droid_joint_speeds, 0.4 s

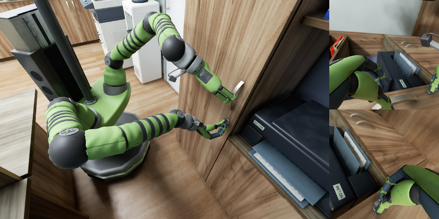R joints 30 54 54 105 46 -32 42, 794 -56 801, 71 71 -1, 36 -37 -85, 3, tips 16 33 147, 23 53 143, 6 48 141. L joints -13 50 50 73 -103 66 9, 748 -75 996, 59 51 -63, -65 76 0, 46, tips 15 -10 146, 23 -71 144, 6 -71 144. Torso joints 225. Camera 668 -566 1371, -21 65 -73, 96 29 -1

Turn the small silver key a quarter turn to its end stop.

[-0.10, 0.16, -0.20, 0.13, -1.24, -0.80, -0.16, 1.00, -0.002, -0.016, 0.006, 0.000, 0.005, 0.005, 0.000, 0.006, 0.001, 0.00, 0.00, 0.00, 0.00, 0.00, 0.00, 0.00, 0.61, 0.000, 0.000, 0.000, 0.000, 0.000, 0.000, 0.000, 0.000, 0.000, 0.001]
